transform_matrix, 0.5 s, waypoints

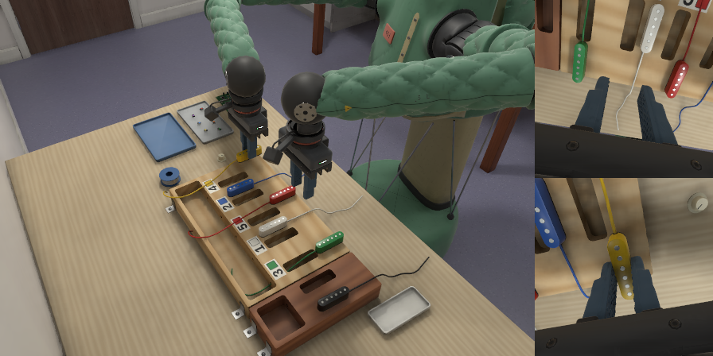R 728 259 893, 0 0 -100, 19 -98 0, 17. L 695 500 976, 0 0 -100, 18 -98 0, 32. Camera 987 1094 1623, -25 -68 -69, -93 36 -2
right matrix: 0.982 0.188 0.003 0.728 0.188 -0.982 -0.002 0.259 0.003 0.002 -1.000 0.893; gripper: 0.017
left matrix: 0.983 0.184 0.001 0.695 0.184 -0.983 -0.002 0.500 0.000 0.003 -1.000 0.976; gripper: 0.032

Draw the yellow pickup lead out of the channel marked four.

right matrix: 0.982 0.188 0.000 0.721 0.188 -0.982 -0.003 0.257 0.000 0.002 -1.000 0.863; gripper: 0.032
left matrix: 0.983 0.185 0.000 0.696 0.185 -0.983 -0.003 0.500 0.000 0.003 -1.000 0.976
